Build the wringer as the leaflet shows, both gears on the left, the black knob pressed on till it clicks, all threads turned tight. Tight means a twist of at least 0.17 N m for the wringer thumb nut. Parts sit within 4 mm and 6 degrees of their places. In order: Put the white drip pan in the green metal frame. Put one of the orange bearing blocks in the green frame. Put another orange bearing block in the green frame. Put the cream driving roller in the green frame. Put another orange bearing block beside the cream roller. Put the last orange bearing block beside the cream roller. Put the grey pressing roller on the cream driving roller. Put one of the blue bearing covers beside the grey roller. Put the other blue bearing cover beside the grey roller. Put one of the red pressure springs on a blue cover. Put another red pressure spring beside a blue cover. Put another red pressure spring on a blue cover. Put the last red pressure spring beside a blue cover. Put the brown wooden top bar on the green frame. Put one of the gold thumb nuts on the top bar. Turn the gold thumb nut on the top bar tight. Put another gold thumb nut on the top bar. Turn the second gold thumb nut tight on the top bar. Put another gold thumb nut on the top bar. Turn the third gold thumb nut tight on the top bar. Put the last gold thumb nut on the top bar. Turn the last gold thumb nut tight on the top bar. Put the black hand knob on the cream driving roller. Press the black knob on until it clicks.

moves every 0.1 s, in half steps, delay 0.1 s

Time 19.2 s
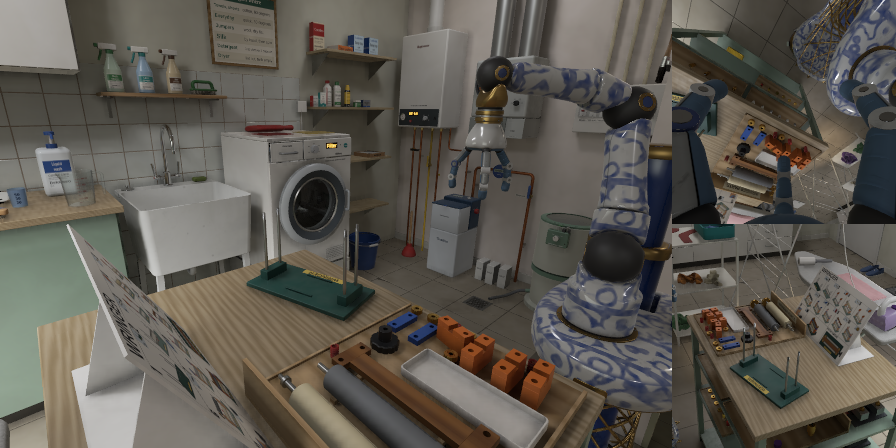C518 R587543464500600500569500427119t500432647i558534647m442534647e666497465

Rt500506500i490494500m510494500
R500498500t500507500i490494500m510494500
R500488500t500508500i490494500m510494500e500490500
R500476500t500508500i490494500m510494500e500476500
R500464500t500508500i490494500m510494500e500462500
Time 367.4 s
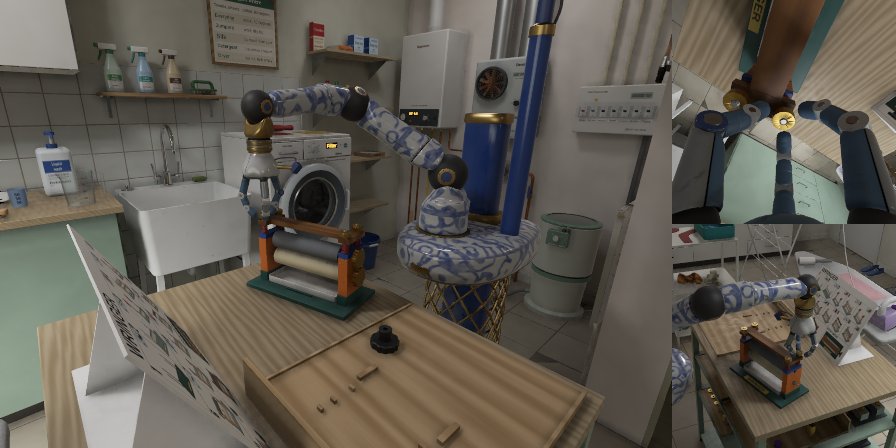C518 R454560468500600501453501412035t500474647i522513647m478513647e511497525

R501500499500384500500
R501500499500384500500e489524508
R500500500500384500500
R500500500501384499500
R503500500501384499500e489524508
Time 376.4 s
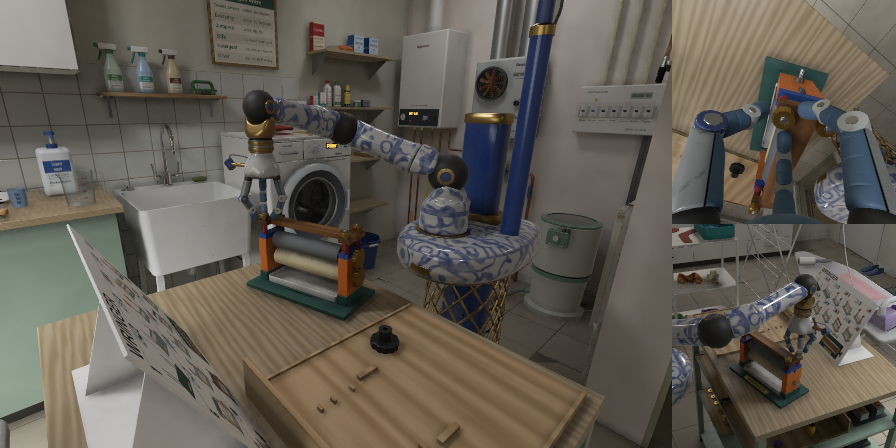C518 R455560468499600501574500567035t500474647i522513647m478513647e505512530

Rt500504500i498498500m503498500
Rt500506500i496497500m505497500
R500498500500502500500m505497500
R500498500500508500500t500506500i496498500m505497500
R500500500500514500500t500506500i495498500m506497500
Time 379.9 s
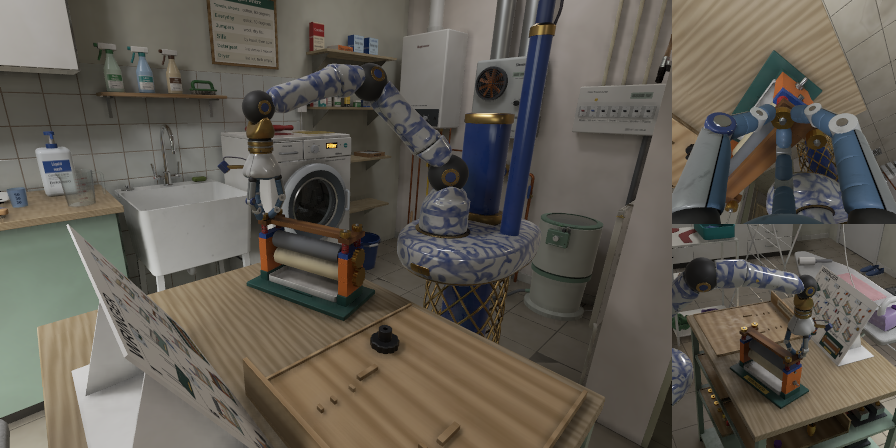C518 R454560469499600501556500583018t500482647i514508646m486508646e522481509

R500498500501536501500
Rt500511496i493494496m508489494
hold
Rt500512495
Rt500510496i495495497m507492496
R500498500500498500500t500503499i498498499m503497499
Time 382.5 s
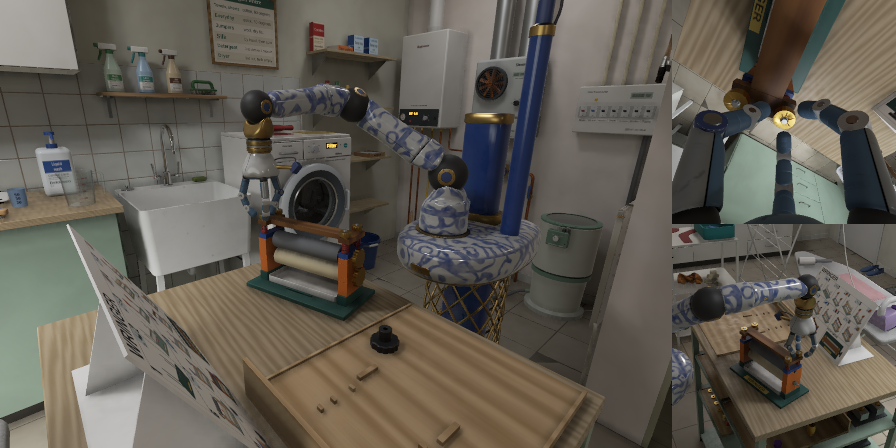C518 R454560468499600501453501412035t500475646i522512646m478513647e511498525

R501500499501384499500e487526510
R501500499501384499500
R500502500500384500500e487526510
R503500500500382500500
R503500500500384500500e490524510
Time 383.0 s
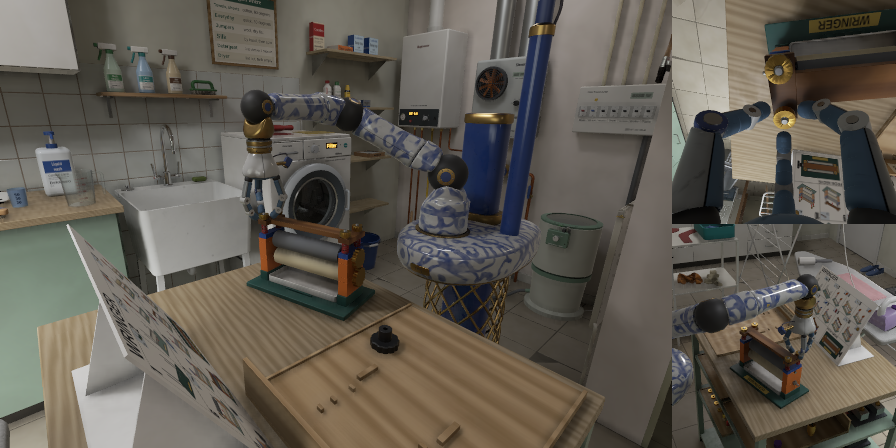C518 R454561468499600502555502417035t500475646i522512646m478513647e508504528

R501500499501384499500
R500500500500384500500
R501500501500384500500e491522505
R501498501500382500500
R500500500500384500500e490524504
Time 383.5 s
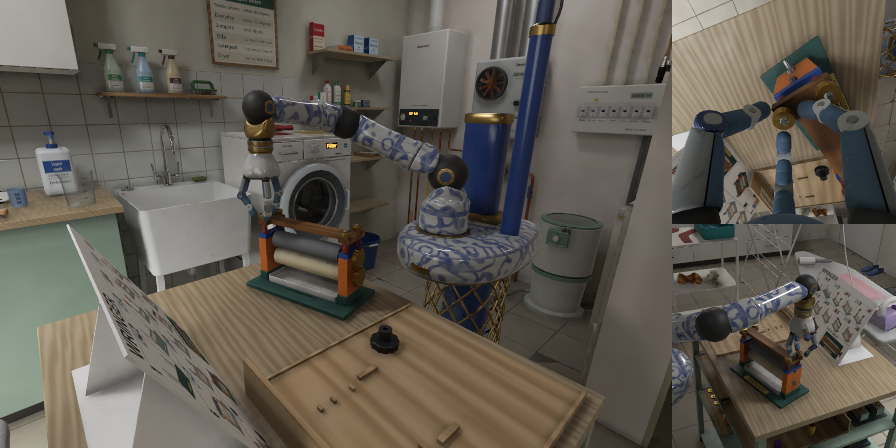C518 R455561468499600501600501510035t500475646i522512646m478513647e505510529

R500500500500392500500
R500500503500432500500
R500500500500474500500
hold
hold
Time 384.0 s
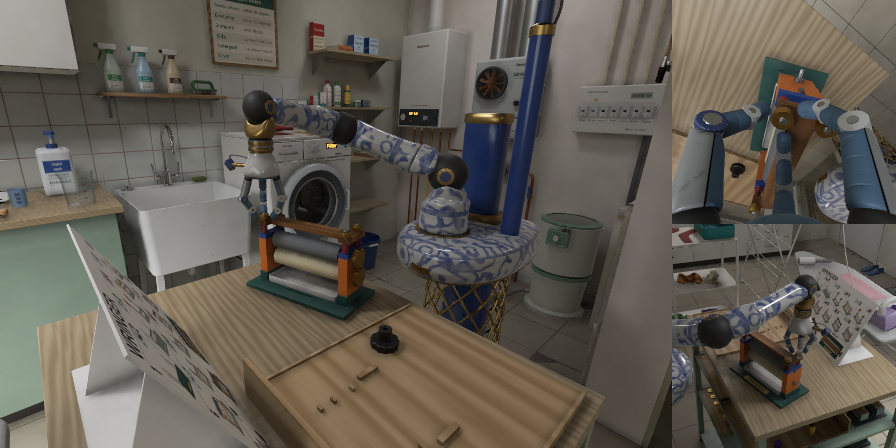C518 R454561468499600501574500567035t500475646i522512646m478513647e504512530

R500500500500502500500t500502500i498499500m502499500
R501498499500504500500t500504500i496498500m504498500
R501498499500506500500t500504500m504498500
R500500500500512500500t500504500i496498500m504498500
R500500500500528500500t500504500i496498500m504497500
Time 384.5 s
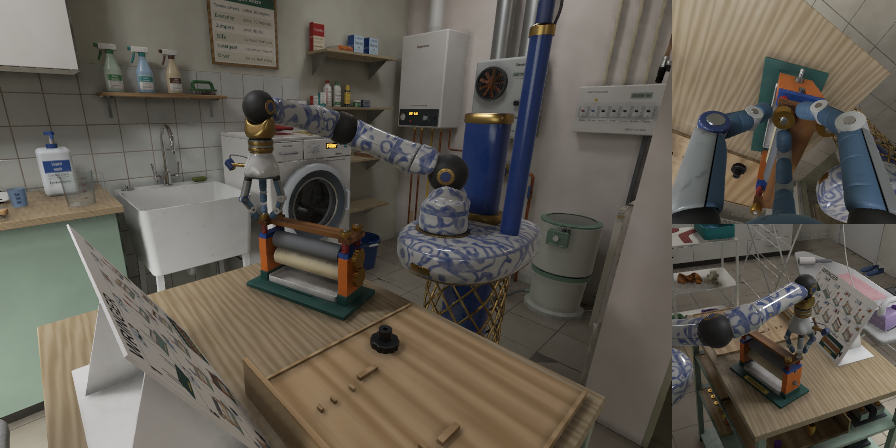C518 R454561468499600501578500563026t500479646i519510646m482511647e505512530

R500500500500548500500t500504500i496498500m504497500e500496497
R500500500500578500500t500502500i496498500m504497500
R500500500500604500500t500499500i499500500m505497500e504484496
R500498500500616500500t500504498i495497497m505497497
R500500500500620500500t500513495i486493493m514492492e507480493
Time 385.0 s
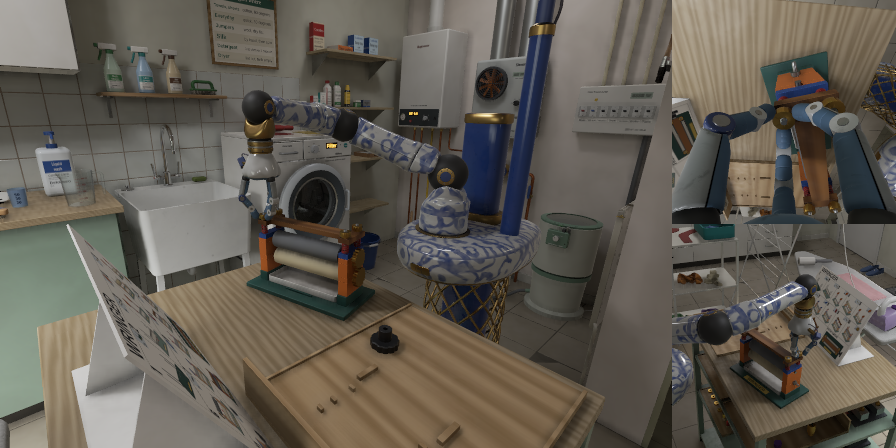C518 R454561468499600501600501492021t500480647i517509647m485509647e506508529

R500500500500620500500t500520490i478488486m521488485
R500498500500618500500t500521489i476487485m523486484e507480493
R500498500500620500500t500519490m522486485
R500498500500620500500e509478492
R500498500500620500500i476489485
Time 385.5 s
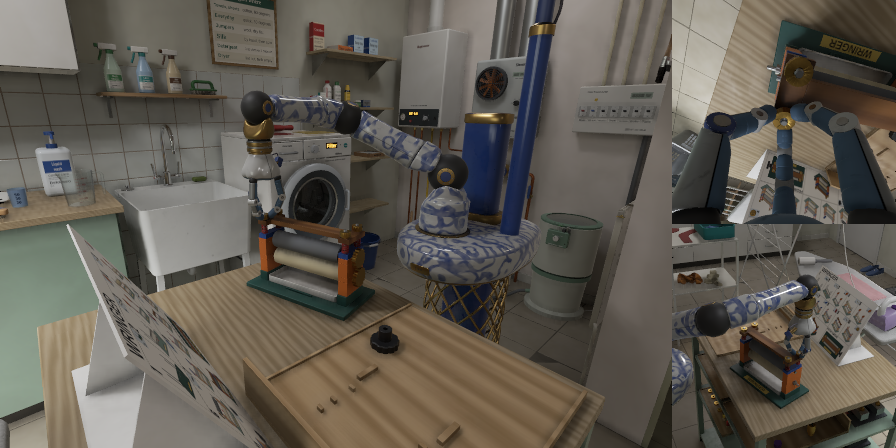C518 R454561468500600502547502412018t500483646i516507646m487509646e508503527

R500498500500618500500m521485485e512476489
R500498500501618501500
R499498501501616501500e512478489
R499498501499600501500
R499496501499584501500
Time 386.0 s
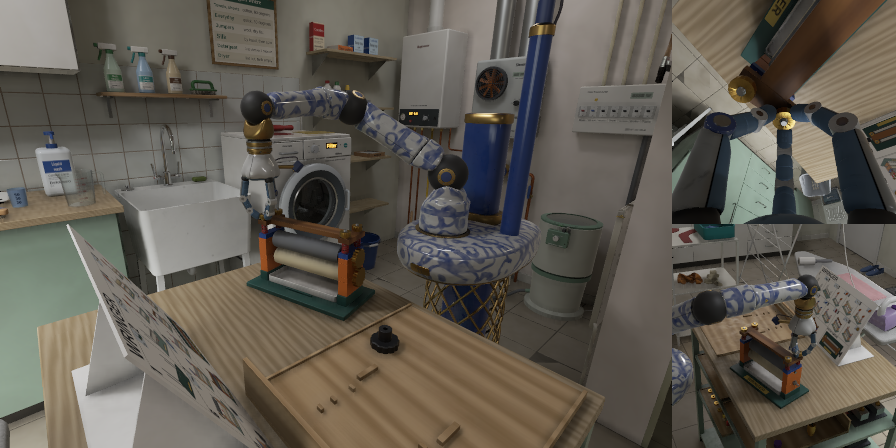C518 R454561468500600502444501417018t500482646i515507646m486508646e511496524

R499498501500576500500e509486492
R499498501500574500500
R499496501500564500500
R499496501500552500500e506490494
R499498501500548500500i476490486m521484485
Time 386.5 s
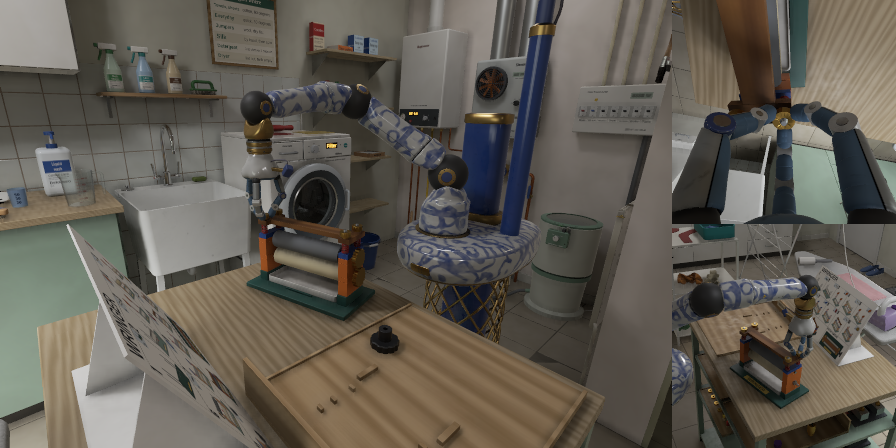C518 R454561468500600501405501468018t500482646i516507646m487509646e513493522

R499498501499546501500
R500496500501546501500
R499496501501546501500i475492486m519483485e504494496
R499498501500546500500
R500496503499546501500i475495486m519481485
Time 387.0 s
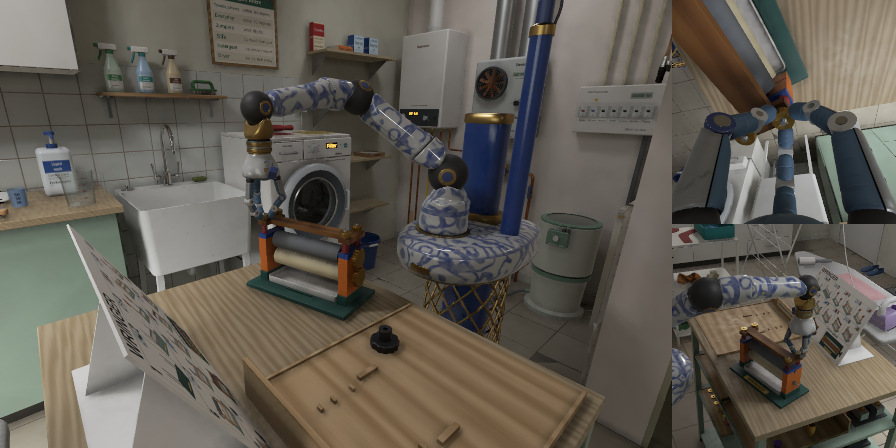C518 R454561468500600501401500511017t500482646i516505646m487510646e515491520

R500496503500548500500
R501496501500548500500i474496486m518480485
R500498503500548500500
R501496501500544500500i473498486m517478485e504494496
R500496503501534501500i472499485m516476484
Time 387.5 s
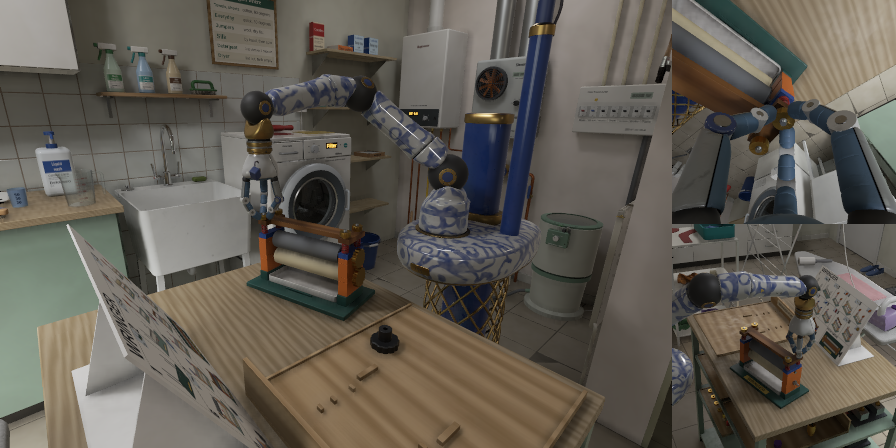C518 R454561468500600501414500552018t500483646i517503646m489511646e516488518

R500496503500524500500t501519490i471500485m515475484
R501496501500518500500t501519490m514474484
R501498501500516500500
R500500500500494500500t501519490i477492486m513474485
hold
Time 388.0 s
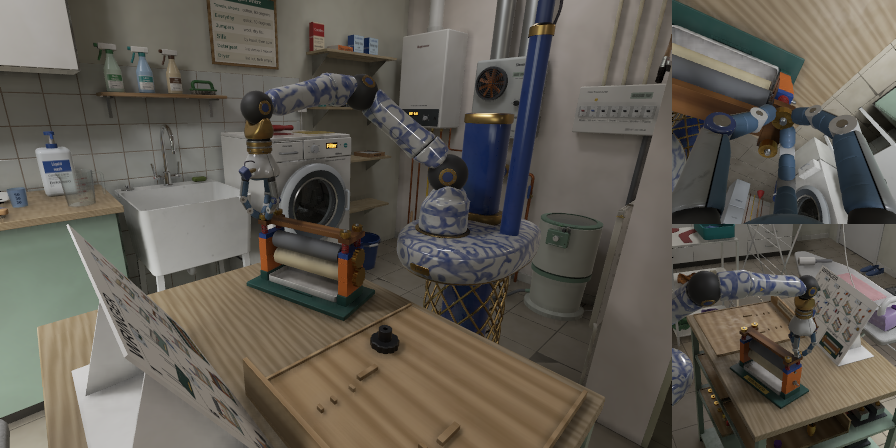C518 R454561468500600501425499566017t500482646i512511645m489511646e517488518

Rt501519490i479490488m513474485
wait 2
Rt500511495i489495494m508487493
R503498500t500501500i499500500m501500500
Rt500499500i501501500m499500500
Rt500498500m498500500
